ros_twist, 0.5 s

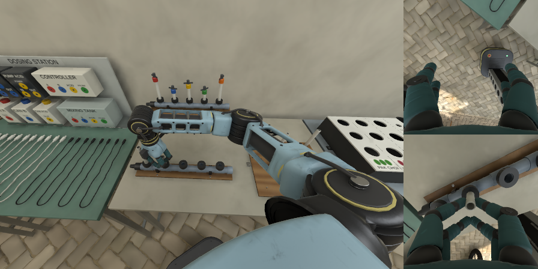R 467 -38 905, -2 -1 -100, -83 -55 2, 10, tips 19 -13 130, 19 13 130, -19 5 128, -19 -6 128. L 328 377 1068, 0 0 -100, 0 -100 0, 112, tips 19 66 131, 19 -66 131, -19 -66 131, -19 66 131. Base. Head -29 47. Camera 123 -37 1389, 59 -34 -73, -49 -87 0

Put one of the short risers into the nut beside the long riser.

right_twist: {linear: {x: -0.001, y: 0.000, z: 0.000}, angular: {x: 0.00, y: 0.00, z: 0.00}}
right_gripper: {position: 0.029}
right_thumb: {thumb_x: 0.000, thumb_y: -0.042, thumb_z: 0.009}
right_index: {index_x: 0.000, index_y: 0.055, index_z: 0.019}
right_middle: {middle_x: 0.000, middle_y: 0.050, middle_z: 0.016}
right_ring: {ring_x: 0.000, ring_y: -0.047, ring_z: 0.015}
left_twist: {linear: {x: 0.000, y: 0.000, z: 0.000}, angular: {x: 0.00, y: 0.00, z: 0.00}}
left_gripper: {position: 0.112}
left_thumb: {thumb_x: 0.000, thumb_y: 0.000, thumb_z: 0.000}
left_index: {index_x: 0.000, index_y: 0.000, index_z: 0.000}
left_middle: {middle_x: 0.000, middle_y: 0.000, middle_z: 0.000}
left_ring: {ring_x: 0.000, ring_y: 0.000, ring_z: 0.000}
cmd_vel: {linear: {x: 0.000, y: 0.000}, angular: {z: 0.000}}
head: {pan: 0.00, tilt: 0.00}
